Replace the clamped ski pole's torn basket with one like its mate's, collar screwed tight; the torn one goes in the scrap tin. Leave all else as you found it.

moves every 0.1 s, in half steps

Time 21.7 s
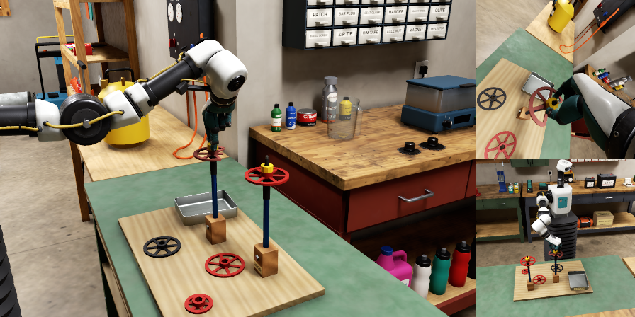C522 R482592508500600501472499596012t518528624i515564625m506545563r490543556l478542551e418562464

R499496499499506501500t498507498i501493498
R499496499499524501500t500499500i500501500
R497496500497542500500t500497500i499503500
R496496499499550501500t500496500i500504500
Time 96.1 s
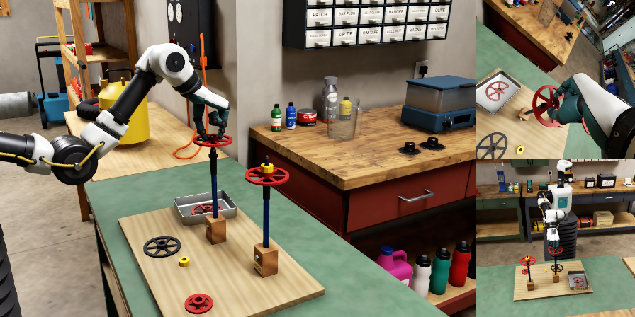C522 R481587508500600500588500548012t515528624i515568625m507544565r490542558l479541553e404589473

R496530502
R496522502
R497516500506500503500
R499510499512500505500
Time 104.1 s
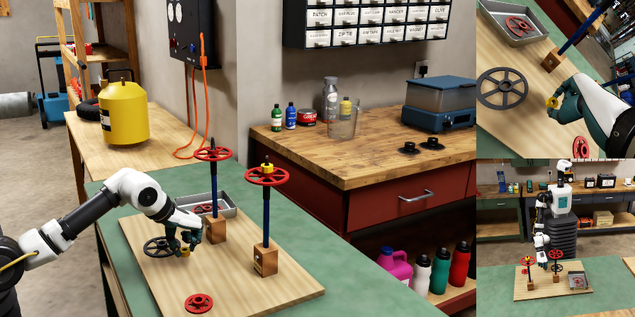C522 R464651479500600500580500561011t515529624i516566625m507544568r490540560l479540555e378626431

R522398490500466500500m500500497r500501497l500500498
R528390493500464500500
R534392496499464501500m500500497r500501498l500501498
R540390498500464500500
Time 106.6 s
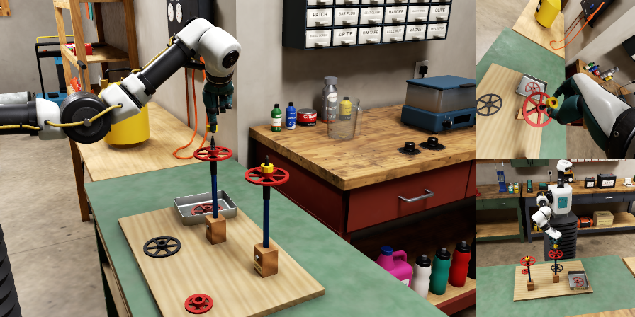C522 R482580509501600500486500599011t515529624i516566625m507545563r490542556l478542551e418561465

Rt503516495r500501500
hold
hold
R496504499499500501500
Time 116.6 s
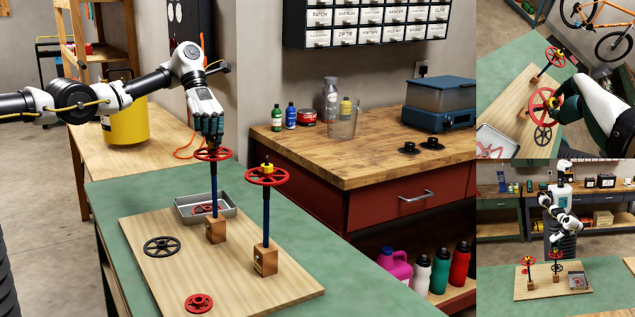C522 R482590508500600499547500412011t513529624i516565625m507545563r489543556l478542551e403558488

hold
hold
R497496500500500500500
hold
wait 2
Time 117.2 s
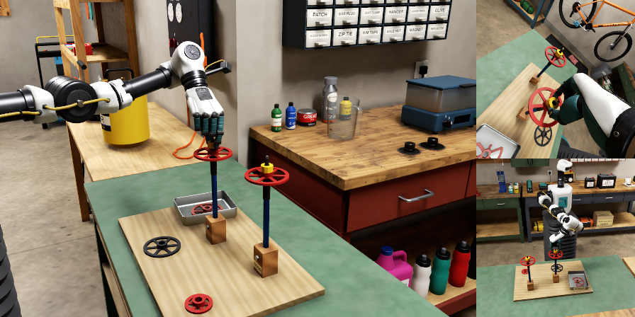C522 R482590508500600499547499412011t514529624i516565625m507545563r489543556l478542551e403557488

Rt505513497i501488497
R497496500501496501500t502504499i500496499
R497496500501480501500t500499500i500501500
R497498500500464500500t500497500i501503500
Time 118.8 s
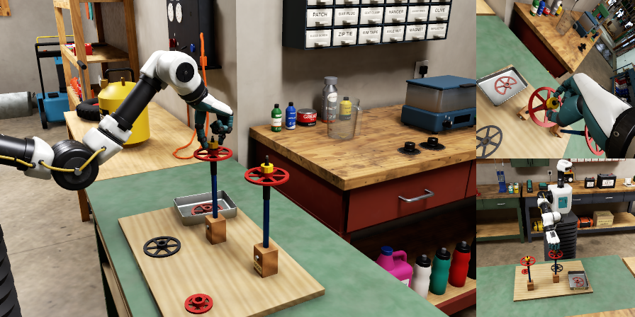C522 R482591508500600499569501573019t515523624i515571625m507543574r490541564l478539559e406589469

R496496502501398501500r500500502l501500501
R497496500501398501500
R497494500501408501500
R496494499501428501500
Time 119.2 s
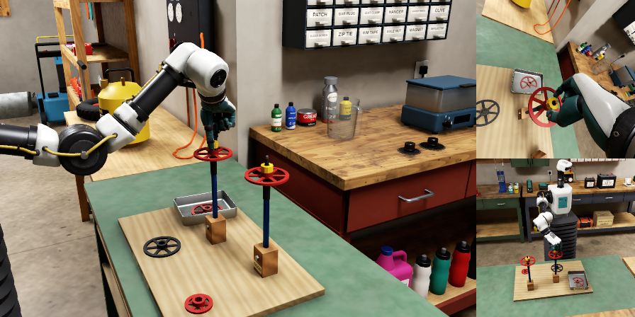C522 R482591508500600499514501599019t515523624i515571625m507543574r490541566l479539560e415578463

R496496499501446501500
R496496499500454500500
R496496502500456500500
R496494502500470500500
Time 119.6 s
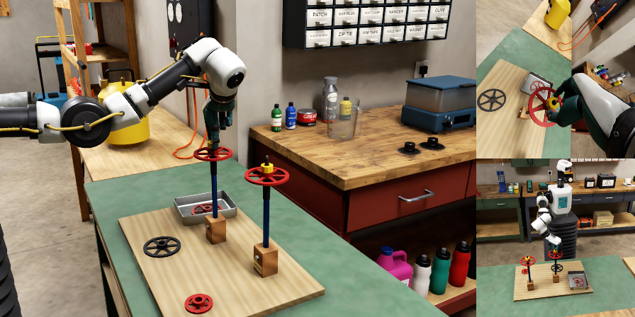C522 R482590508499600500474500597019t515523624i515571625m507543574r490541566l479539560e418563464

R494496500
hold
hold
Rt500504500i500496500
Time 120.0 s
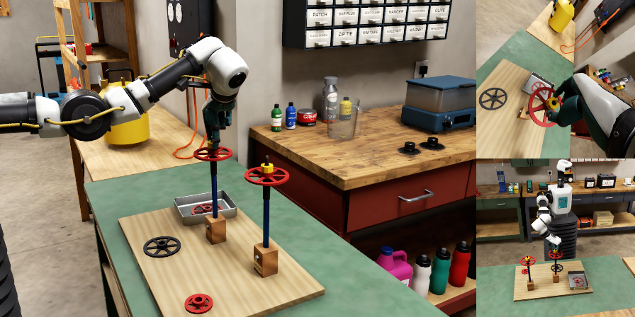C522 R482590508499600500472500596019t515523624i515571625m507543574r490541566l479539560e418560464

Ri500495500
R494496500500502500500t500504500
Rt500504500i500495500
Rt500499500i500499500
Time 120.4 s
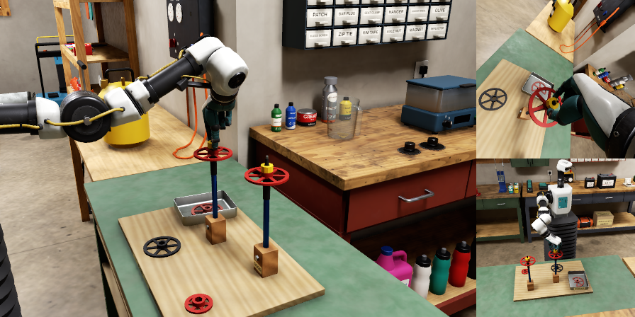C522 R482590508499600500473500596014t515526624i515567626m507543574r490541566l479539560e418560464

R496496499500504500500t501506499i501493498l500500499
R497496500500522500500t501513497i502487496m500500497r500500497l500500497
R496498499500538500500t502518495i503482494
R496496499500548497500m500500497r500500497
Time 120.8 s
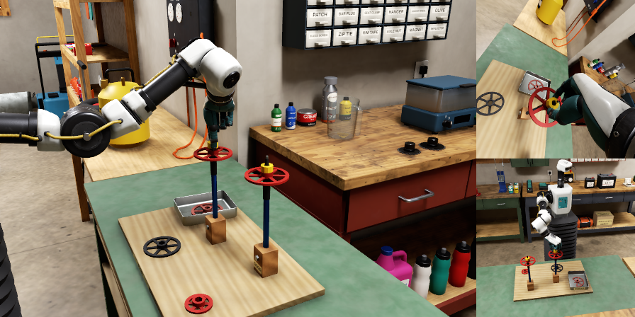C522 R482591508499600500491500600011t514528624i516565625m507543571r490541563l479540557e417568463

R496496499499552499500t502518495i502482495m500500497r500500497l501501498
R494496500500568500500i502482494m500500497l501501498
R496496502500588500500m500500497r500500497l501501498
R496498502500598500500m500500497r500500497l500500498
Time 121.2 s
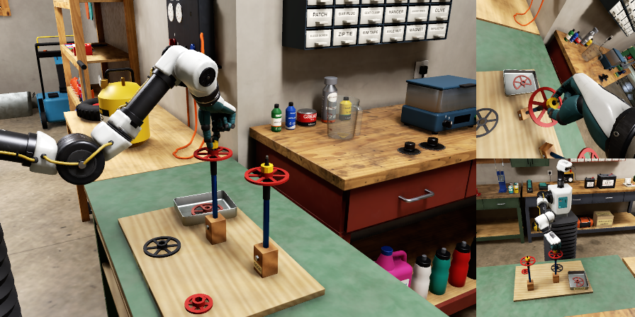C522 R482590508500600500535500594011t514528624i515565625m507544568r490541561l479540555e412583463

R496498502500600500500
R496496502499600499500t503517495m500500497r500501497l500500498
R496496502497602500500
R496498502497602500500m500500497l500501498
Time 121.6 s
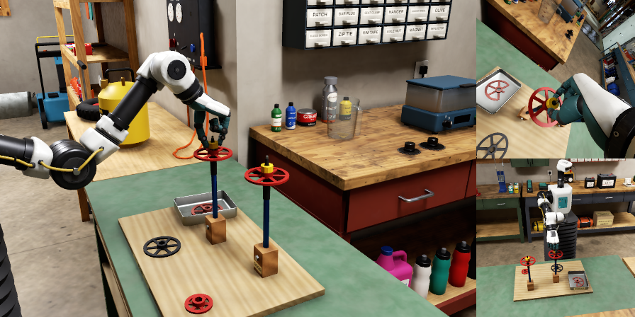C522 R482591508499600500592500538011t515528624i515565625m507544565r490541557l479541553e403590473

R496498502497602500500
R496496502497600500500m500501498r500501499
R496496502497600500500
R496498502499598499500
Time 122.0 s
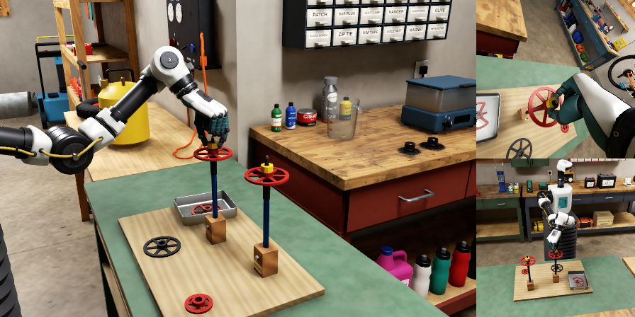C522 R482591508499600500597501476011t515528624i515565625m507544563r490542556l478541552e398585483

R496496502499596499500
R496496502499580501500
R496496502499560501500
R496496502500548500500
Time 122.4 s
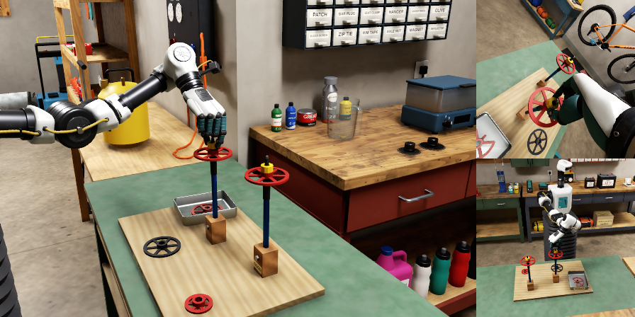C522 R482591508499600499565500424011t515528624i515565625m507545562r490542556l478541552e401571487

R497496503500544500500
R496496502500538500500
R496496502500522500500
hold
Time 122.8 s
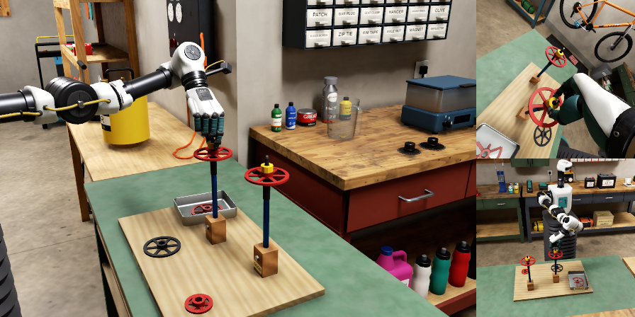C522 R482591508499600499547500412011t514528624i515565625m507545562r490542556l478541552e403558488

hold
Rt503515495i503484495r499501499
R497496500501496499500t501507498i501493498r500501500
R496496502501482499500t500499500i500501500r500499500
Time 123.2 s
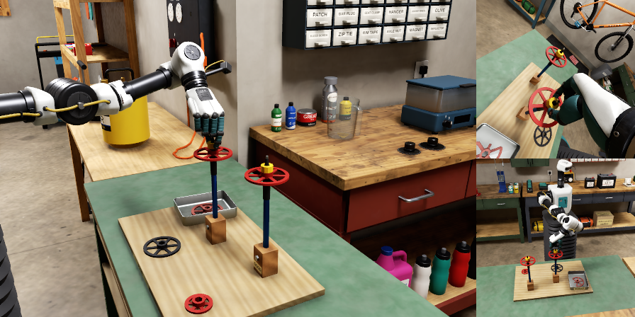C522 R482591508500600500549500413012t514528624i515565625m507545562r490543556l478541552e403558488

R496496502500466500500t500497500i500503500r500499500
R497498500500456500500t500495500i500504500
R496496499500454500500t500496500
R496496499500446500500
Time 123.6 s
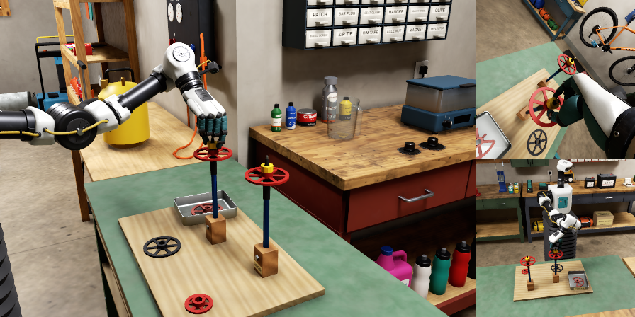C522 R482591508500600500573500432019t514524624i515570625m507545562r490542556l478541551e400572487

R496496499500428500500m500499505r500500502l500499501
R496498499500410500500m500498507r500499506l501498506
R497498500500402500500m500498508r500499505
R499496499500398500500i500501500m499500506l500499503
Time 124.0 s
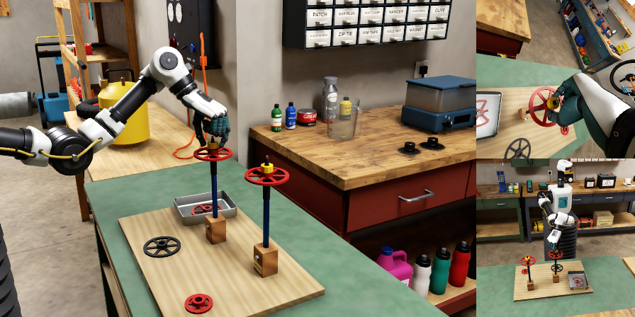C522 R482591508499600500599501490018t514523624i515570625m507542570r490541561l479539557e398586483

R499496499500398500500m499501505r500500502l500500502
R497496500500398500500r500500502l500500502
R497496500500398500500
R497496500501398501500r500500502
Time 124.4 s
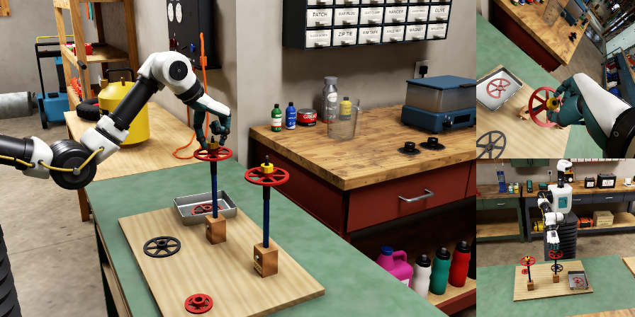C522 R482591508500600499581501559019t514523624i515572625m506543573r490541563l478539558e403590472

R497496500501400501500m500500501r500500502l500500501
R497496500501398501500
R496496499501398501500r500500502
R496494499501408501500
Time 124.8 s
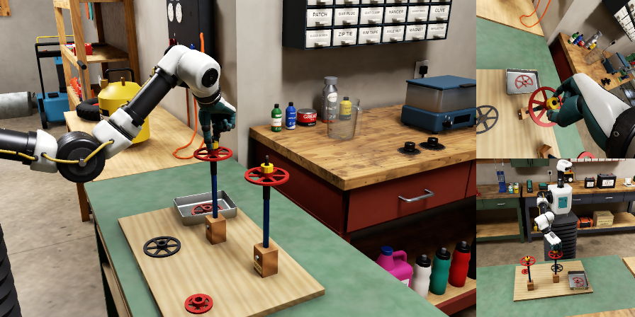C522 R482591508500600499521501598019t514523624i515572625m506543574r490541566l478539559e413582463

R494494500501426501500
R496496502501444501500l501500500
R497496500500454500500
R497496500500458500500
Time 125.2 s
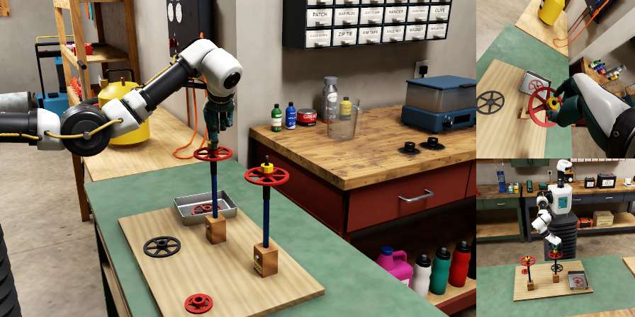C522 R482591508500600500485500599019t514523624i515572625m506543574r490541566l479539559e417568463

R496496499500472500500
R494496500500488500500
hold
hold
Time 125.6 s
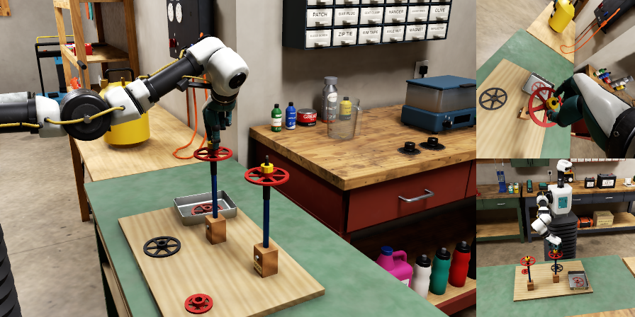C522 R482591508499600500472500596019t514523624i515572625m506543574r490541566l479539559e418559464

Rt501503500i500495500
hold
R494496500500502500500t500503500i500495500
Rt500503501i500495500
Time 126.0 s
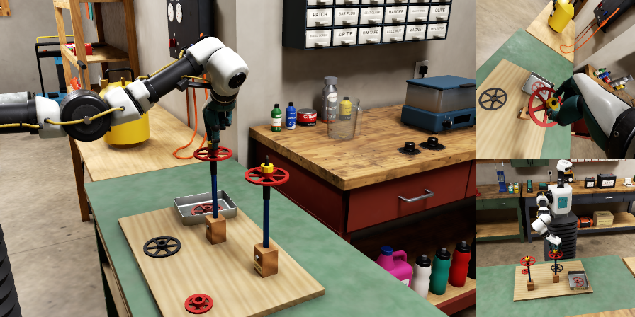C522 R482591508499600500473500596015t515526624i515567625m506543574r490541566l479539559e418560465

Ri500495500
R496496499500504500500t500498500i500497500
R496498499500522500500t501506498i501493498m500500499r500500499
R496498499500540500500t501513496i502487496m500500497r500500497l500500498
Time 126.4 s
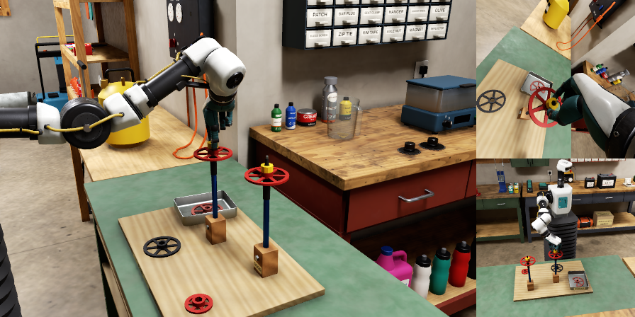C522 R482591508499600500483500598013t515526624i515565625m506543574r490541566l479539559e418564464

R496498499499548499500t502519495i503482494
R496496499499552499500m500500497r500500497l501500497
R496496499500568500500i503482494m500500497r500500497
R497496500500586500500i502481494m500500497l501501498
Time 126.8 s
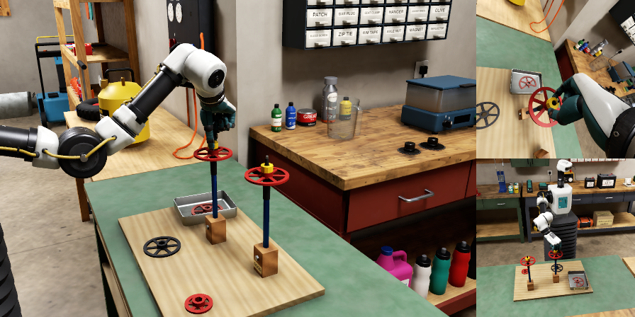C522 R482591508499600500527500596011t514528624i516565625m506543570r490541562l479539556e414579463

R496496502499598499500m500500497r500500497l500500498
R494496500499600499500t504517495m500500497r500500497l500500498
R497496500500600500500
R497498500500600500500i503482494m500500497r500501497l500501498
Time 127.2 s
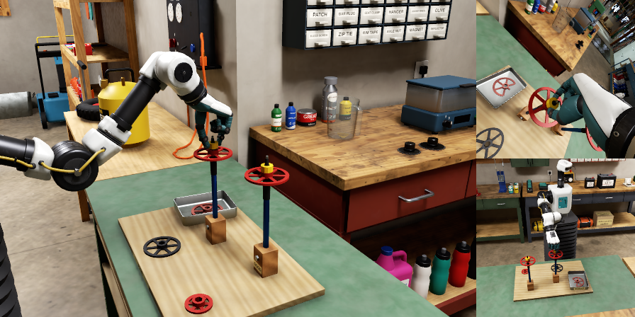C522 R482591508499600501583500555011t515528624i515564625m506543566r490540559l479540554e405590470

R496498502497602500500
R496498502497602500500
R496496502497602500500m500501498r499501498l500501498
R496496502497602500500
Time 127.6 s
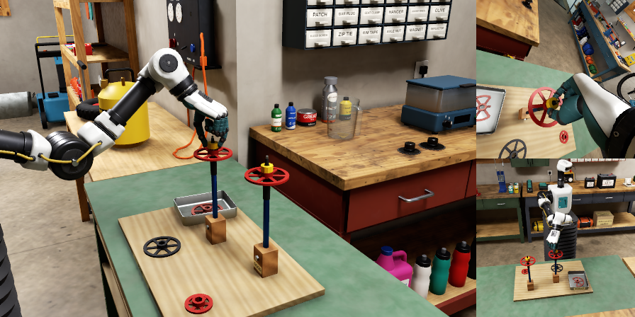C522 R482591508500600501599501485011t515528624i515565625m506544564r490542557l479541552e399588481

R496498502497600500500
R496496502497596500500
R496496502497578500500
R496496502500560500500
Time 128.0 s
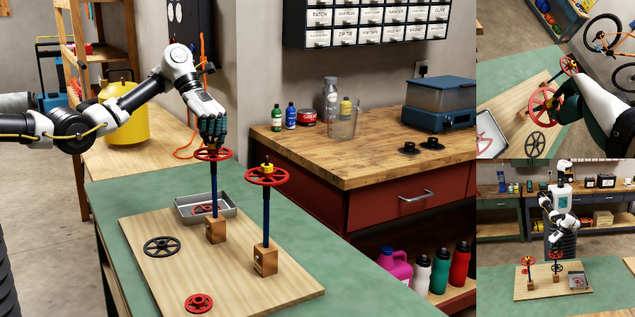C522 R482591508500600499572500430011t515528624i515564625m506544563r490542556l478541551e400575487

R496496502500548500500
R496496502500544500500
R496496502500538500500
R496496502500522500500
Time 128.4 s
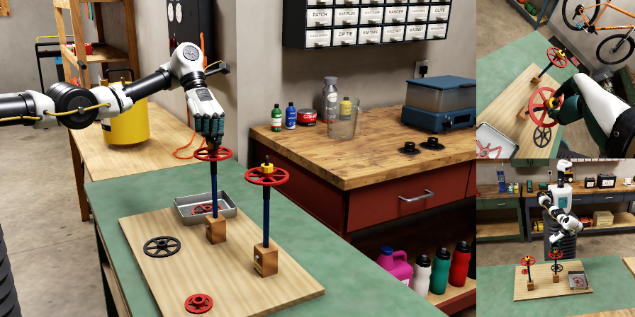C522 R482591508500600499548500412011t514528624i515565625m506544563r490542556l478541551e402561488

hold
hold
Rt503515496i503483495r500501500
R496496502501496499500t501507498i501492498
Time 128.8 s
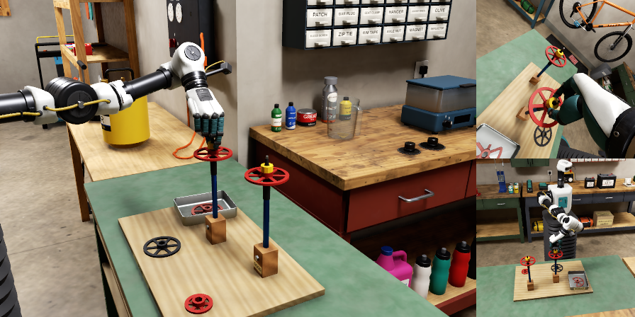C522 R482591508500600499547500412011t514528624i515565626m506544563r490542556l478541551e403558488

R496496502501480501500t500499500i500501500r500499500
R496496502501464501500t500497500i500502500r500499500
R497498500500456500500t500495500i500504500
R496498499499454499500
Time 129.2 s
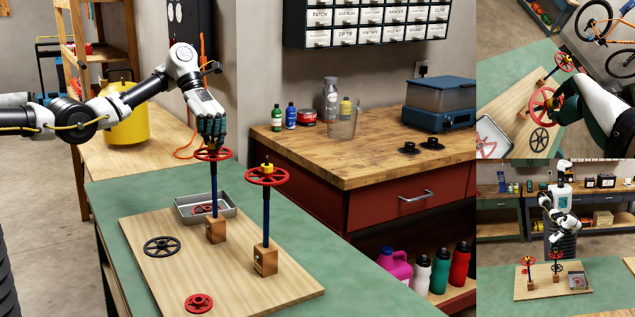C522 R482591508499600500567500426017t514525624i515569626m506544563r490542556l478541551e401569488

R496496499500442500500t500498500
R497496500500424500500t500499500i500502500m500499504r500499502l500499502
R499496499500410500500m500499507r500499506l500498505
R496498499500402500500m500498507r500499505l500499504
